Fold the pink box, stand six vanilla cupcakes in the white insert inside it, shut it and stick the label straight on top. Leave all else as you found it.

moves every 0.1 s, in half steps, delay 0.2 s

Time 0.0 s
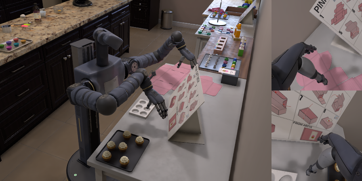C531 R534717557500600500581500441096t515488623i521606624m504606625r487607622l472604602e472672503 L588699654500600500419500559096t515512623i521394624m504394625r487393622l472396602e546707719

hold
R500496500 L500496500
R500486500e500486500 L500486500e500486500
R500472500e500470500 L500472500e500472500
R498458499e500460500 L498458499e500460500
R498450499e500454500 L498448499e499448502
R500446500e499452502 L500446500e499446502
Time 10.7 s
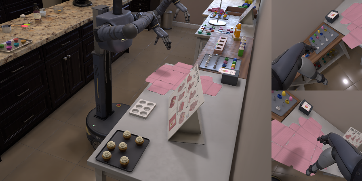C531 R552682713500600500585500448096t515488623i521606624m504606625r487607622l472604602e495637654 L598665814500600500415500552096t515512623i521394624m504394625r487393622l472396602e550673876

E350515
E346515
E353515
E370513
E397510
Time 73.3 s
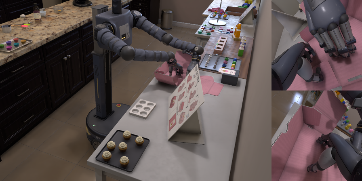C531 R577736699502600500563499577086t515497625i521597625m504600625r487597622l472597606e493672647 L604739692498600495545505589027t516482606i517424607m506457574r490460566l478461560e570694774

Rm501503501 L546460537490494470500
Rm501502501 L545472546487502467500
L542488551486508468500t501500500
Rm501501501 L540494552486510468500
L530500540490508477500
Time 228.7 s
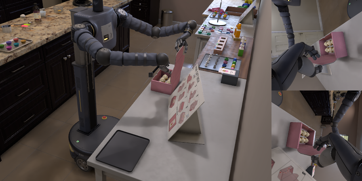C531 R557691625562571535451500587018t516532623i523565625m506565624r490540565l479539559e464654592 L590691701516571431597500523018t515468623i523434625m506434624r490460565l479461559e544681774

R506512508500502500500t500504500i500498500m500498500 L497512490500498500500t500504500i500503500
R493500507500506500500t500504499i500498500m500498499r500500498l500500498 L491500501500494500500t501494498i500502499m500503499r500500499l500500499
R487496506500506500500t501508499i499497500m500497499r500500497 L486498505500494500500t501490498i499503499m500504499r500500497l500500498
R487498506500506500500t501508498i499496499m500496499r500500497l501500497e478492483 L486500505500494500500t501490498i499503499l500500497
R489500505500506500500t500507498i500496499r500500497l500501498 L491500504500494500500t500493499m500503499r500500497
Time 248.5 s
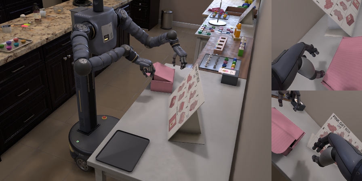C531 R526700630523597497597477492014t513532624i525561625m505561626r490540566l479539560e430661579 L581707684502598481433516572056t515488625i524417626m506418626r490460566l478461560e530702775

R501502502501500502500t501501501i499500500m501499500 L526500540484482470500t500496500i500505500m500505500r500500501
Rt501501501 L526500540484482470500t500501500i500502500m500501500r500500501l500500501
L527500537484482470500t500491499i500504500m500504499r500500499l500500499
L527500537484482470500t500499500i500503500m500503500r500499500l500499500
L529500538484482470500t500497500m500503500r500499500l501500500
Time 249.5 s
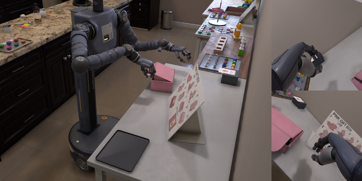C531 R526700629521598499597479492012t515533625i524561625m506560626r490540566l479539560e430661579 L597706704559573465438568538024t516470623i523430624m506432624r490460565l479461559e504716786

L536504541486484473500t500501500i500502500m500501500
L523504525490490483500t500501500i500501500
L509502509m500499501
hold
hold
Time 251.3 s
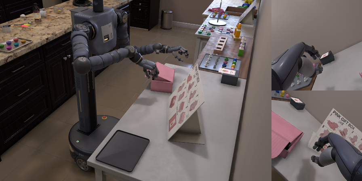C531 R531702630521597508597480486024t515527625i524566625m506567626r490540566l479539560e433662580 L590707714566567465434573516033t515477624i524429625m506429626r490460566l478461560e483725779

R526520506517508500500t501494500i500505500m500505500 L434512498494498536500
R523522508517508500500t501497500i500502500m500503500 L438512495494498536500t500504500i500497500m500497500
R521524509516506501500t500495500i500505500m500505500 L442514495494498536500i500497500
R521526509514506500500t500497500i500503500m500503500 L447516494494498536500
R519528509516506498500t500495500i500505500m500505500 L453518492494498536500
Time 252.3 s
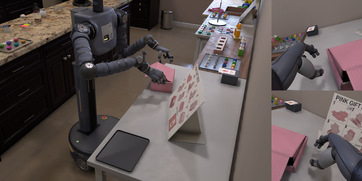C531 R543714635522592533595488471046t515517625i524577625m506578626r490540566l479539560e439671584 L561716711517589459402521506047t514484624i524422625m506422626r490460566l478461560e478726774

R506556523 L491554480e487498516
R505562524 L493560480e473502504
R503540515 L497540485e479502498
R501514504 Le492500499
hold
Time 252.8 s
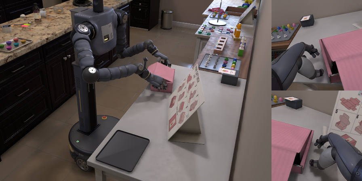C531 R545728641523590537594489468048t515516625i524578625m506579626r490540566l479539560e441681589 L557729706508590457401511505048t514484624i524422625m506421626r490460566l478461560e475726775

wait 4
R500498500
hold
R500498500
hold
hold
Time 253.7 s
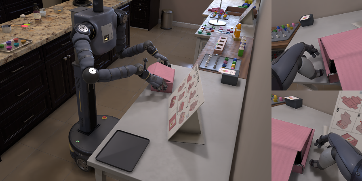C531 R545728641523590537594489468048t515516625i524578625m506579626r490540566l479539560e442681589 L557729705508590457401511505048t514484624i524422625m506421626r490460566l478461560e475726775

R501500509 L499498496
R503500518 L499498491
R503502518503500500500 L499498488
R503502510501502502500 L501500487501502502500e518498504
R498500501500508500500 L514500482501510502500t501501500
R497500495500516500500 L530500476500518500500
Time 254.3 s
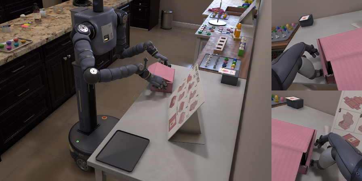C531 R545728643523590537594490467048t514516625i524578625m506579626r490540566l479539560e443682590 L557729703508590457401511505048t513484624i524422625m506421626r490460566l478461560e477726775

R495502493502520499500t503499500 L540500474498522501500
R495502493500522500500i501500500 L541500471498522501500t503500500
R495500493500522500500e500512507 L538500471500522500500
R497500495500520500500t504500500e502508506 L535498473499522498500t504500500
R500500500502512499500t504500500 L522498482
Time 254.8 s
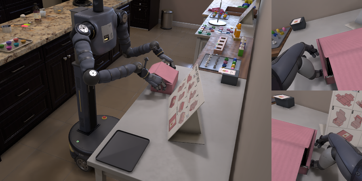C531 R544728641529590532587490451048t513515624i523578625m506579626r490540566l479539560e442686591 L566729698500590457403510522048t513485624i523422625m506421626r490460566l478461560e492724775

Rt504500500
Rt505500500 L498498494t504500501i501500501
R500500503500500500500 Lt505500501
L498498497498502501500
R501500504t506500500 L498500497t505501500
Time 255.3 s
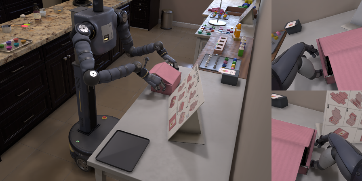C531 R544728640531590531584489447048t513515624i524579625m506579626r490540566l479539560e442687592 L569729696498590457405511528048t514484625i523422626m506421626r490460566l478461560e496723775

R500500503t504503500i500496500m500496499 L499500498t505504500i501497500m500497500
R497498492t503511499i500495499m500494498r500500499l500500499 L502498506t505505500i501496499
R490494483500498500500t503523496i499489498m500489497r500500497l501500497 L509488516t505505500i501495499
R471488486489490498500t503531491i499485497m499485496 L513454518t503506500m500498500
R452484498479482495500t501522493i499488498r500500497l501501497 L513422511502502499500t498502500i499499500
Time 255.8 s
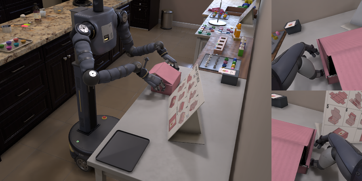C531 R544728639531590531584490447037t516522624i524574625m506574624r490540565l479539559e441686591 L570729697497590457405510529054t518487625i524419626m506419626r490460566l478461560e496722776

R434482510475476496500t498489504i501503502m500502503r500500503l500500502 L512422499503510500500t496500500
R425482519472476495500t498484507i501506503m501505504r500500503 L513438491507518503500t496501500i499498500m500497500
R422486536471480494500t499496503i500500501m501499501r500501501l500500501e464492487 L520458481510524503500
R424494552471484494500t500501502i500496501m500496501r500500501l500500501e477508499 L525472473512528504500
R433500565470488492500i500496500e498526514 L529478465513532505500
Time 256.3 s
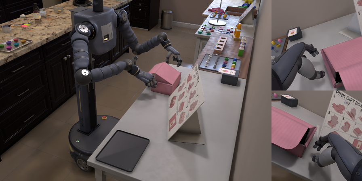C531 R528724640530594517591477466021t515531623i524568625m506567625r490540565l479539559e431682587 L573712697493591460408509537060t515491625i524416625m506416626r490460566l478461560e508717775

R447502570470492492500t499501501i501496500m500497501e519542526 L529478462513532508500t500503500i500497500m500497500
R474502560477498492500t500503500i500494500m500495500e537546535 L529482458512532506500
R498504548484504494500t500505500m500494500 L529484455513532505500
R511506543487508495500i500495500m500495500 L528484453513532505500
R513506542488508494500t500504500i500494500m500495500 L524486454513530505500t500503500i500497500m500497500
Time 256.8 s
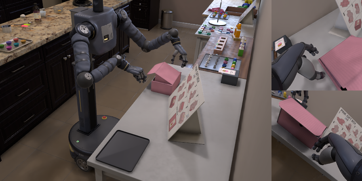C531 R515723655537593496591463480009t515536624i524560626m506560626r490540566l479539559e432690591 L580707688478595476422498563066t515494625i524413625m506413626r490460566l478461560e527706766

R513508542488508494500t500504500i500494500m500494500 L518488453512530504500
R512508538488508494500t500504500i500494500m500495500 L511490453511530505500t500504500i500496500m500496500
R507504524t500507498i499496498m500496498r500500499 L496496453510522503500t500504500i500496500m500496500
R503502510497502500500t501518493i498491496m499491495r500500497l500500498e514500510 L482504451507514503500
Rt502521491i497490495m499490494l501500497e507494500 L467514443503508500500i500499500
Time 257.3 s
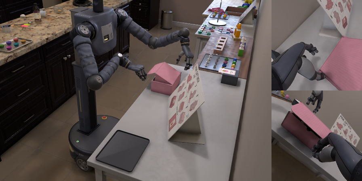C531 R519725665541590483587456477000t515541625i524552626m506552626r490540566l479539560e444701604 L585704676469595495443485581074t515497625i524409625m507409626r490460566l478461560e539693751

Rt501511496i499494498m500495498r500500497 L460520440
R499500498t500502500i499498500m501499500r500500497l501501497 L471516462
Rm500499500r500500497
Rt500502499i499498500l500500498
Ri500498499m499499499r499501499l499501499
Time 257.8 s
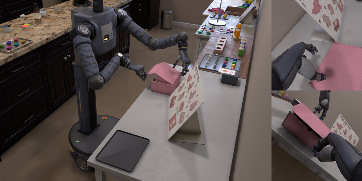C531 R519725665541590483587456477000t515543624i524552626m507551625r491540561l479540556e446701605 L578707664468595499447483583078t515500625i524407625m507406626r490460566l478461560e538692742

Rr499501500l500501500
Rt500504499i500498499r500501501l500500501
R500500500m500498500r500501501
R506504518496502498500t500504499i499497499m501498499 L500502500502498506500
R516510547490506493500i499497499 L498506501506492518500
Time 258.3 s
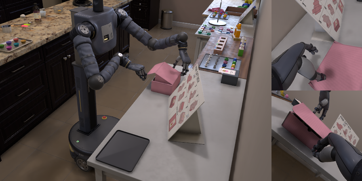C531 R519725665541590483587456477000t515543624i524552626m506551625r490541561l479540555e446701605 L578707664468595499447484583078t515500625i524407625m507406626r490460566l478461560e538692742

R524514569486512490500m500498499 L497510502510490527500
R526514577485514489500 L497514502509490530500
R519512560489510491500 L497516502509488530500t500498500i500502500m500501500
R508506529r500500499 L495518503511488529500t500490501i500506501m500505500r500500498l500500498e511480492
R501500504 L494518502511490529500t500497500i500502500m500502499r500500499l501500500e513478494
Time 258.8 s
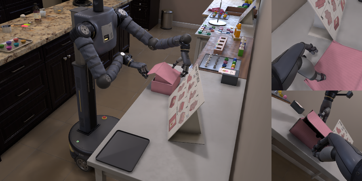C531 R524728679545584470582448475000t515543624i524551626m506551625r490541561l479540555e455708621 L576709665450586501446468578078t515500625i524407625m507406626r490460566l478461560e539690738

L496520501511490529500t500502500i500499500m500499500r500500501e510478490
L496522501509492523500t500505499m500498500r500500501l500500501e508482497
L496524505i500498500e505496507
L495524506498498497500e495518521
L489518505490500483500
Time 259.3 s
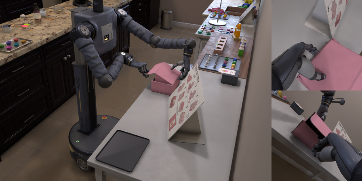C531 R525728681546583469581447475000t515543624i524551626m506551625r490541560l479540555e457710626 L574715665430572503450448569076t515499625i524408626m507408625r490460566l479461560e542685736

L489510505487500472500
L489510505486500470500t500499500
L491508504488500476500
hold
L497502500499500496500
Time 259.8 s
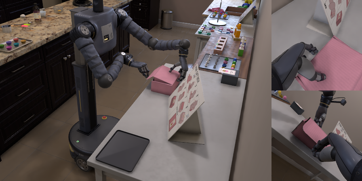C531 R525728681546583469581447475000t515543624i524551626m506551625r490541560l479540555e457710625 L573718666445583496442465573076t515499624i524408626m507408625r490460566l478461560e539693745

hold
Rm500499499
hold
hold
R514506492494498485500e478514503 L499500496503504500500
R527508486487498472500t501503498e473516500 L501498494505510504500
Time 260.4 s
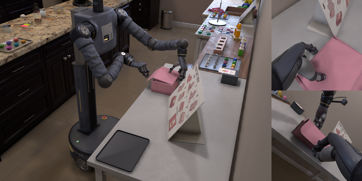C531 R525728681546583469581447475000t515543624i524551626m506551625r490541560l479540555e457710625 L573718666447585496441467574076t515499624i524408626m507408625r490460566l478461560e538695747

R525500487490498475500 L503496493510508510500
R520484491494500485500 L507492495512504516500
R517474493495500489500m500499500 L507492495511504519500
R515470494496500491500t500504499 L508494497511504519500
R515472494m500499500 L507494495511504519500e514456465
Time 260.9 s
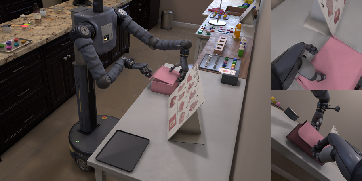C531 R531726678560571463570431481000t515542624i524551625m506550625r490541560l479540555e455711625 L573717666438578506450455574076t515499624i524407626m507408625r490460566l478461560e541688739

R517474493 L505494494512504516500e518448467
R519474492 L505494494512506516500
R524476488 L505496497510506515500
R540482481503500505500 L502498499506504508500i501502500
R556484475504500509500e526476491 L500498500i501503500
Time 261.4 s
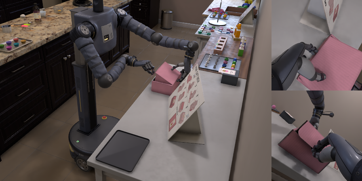C531 R535719676561570463569430481000t515542624i524550625m506550625r490541560l479540555e457709624 L574716665428567515460441571077t515499624i523406625m507408625r490460566l478461560e544677731

R542490483
Li500505500
hold
R500500500 Li500505501
Lt499500500
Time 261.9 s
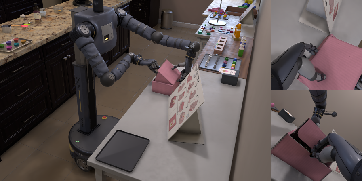C531 R544717673558573464572433480000t515542624i524551625m506549625r490541560l479540555e461705622 L575715665427566517462439570077t515499624i524406625m507408625r490460566l478461560e544674727

Li500506501
L497502502494498495500
Rt501504498 L493504505491494487500
R498500501 L493506507490492485500
R497500502m499501500 L490508507488494484500
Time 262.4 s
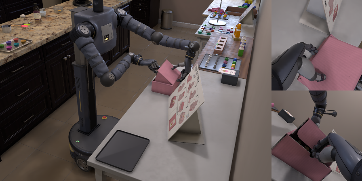C531 R544717672558573464572433480000t515542624i524551625m506549624r490541560l479540555e461705622 L575715665428568515460442571077t515500624i523408625m507408625r490460566l478461560e544675729

R494500502 L490510507490496483500t500498501
R492500503m500502501 L490510507490496483500
R490500503 L491510504488496484500t500497501
R492498503 L492512506490498485500i501502500
R496498501t501504499m500503501 Lt501497500
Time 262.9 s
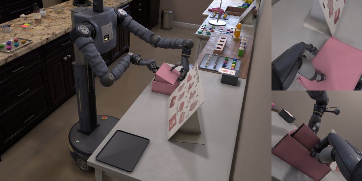C531 R542717673558573465572433480000t516542624i524550625m505547624r490541560l479540555e460706623 L574716665440580504448457574077t514500625i524409625m507408625r490460566l478461560e542687742

R500498500 Li500503500m500502500
L496510501499498498500t500494501i499504501m500504500r500500498l501500498
Lr500500497
Lt500492501i499505500m500503500r500500497l501500497
R499498498501500502500 L496510501498500497500r500500497
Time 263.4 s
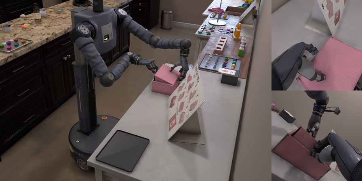C531 R541717674558573464572433480000t516541624i524550625m505547624r490541560l479540555e460706623 L573717666443582502446461574075t515500625i524409626m506410625r490460565l479461559e541688744

R490496503 L494512502493500490500r500500497l500500497
R476494507501500504500 L494514502490500483500r500500497
R462488505503500508500 L493516505487500478500t501494500r500499498l500499498
R455482495505500511500e490498485 L492516506487500478500t500497500
R462480481506500515500e490492475 L492514503489500481500t499498500i500502501m500499500
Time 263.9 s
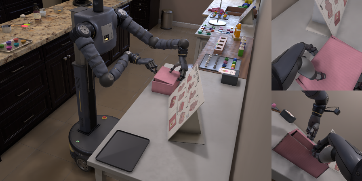C531 R538716675557575465573435480000t516542624i524551625m505550625r490541560l479540555e459706623 L573718665450587498443469576070t515497625i523411625m506412625r490460560l479461555e540691747

R472482468507500517500m500499500e489490471 L496510501492500486500t499500500i500502500r499499501l500500501
R479482461508500519500 L496510501493502490500i500501500
R481482460507500517500 L496510501494502492500t499500500m500499500r500500502l500500502
R489488474 Lt499500500r500501502
R496496491501500504500 Lr500501502l501500502
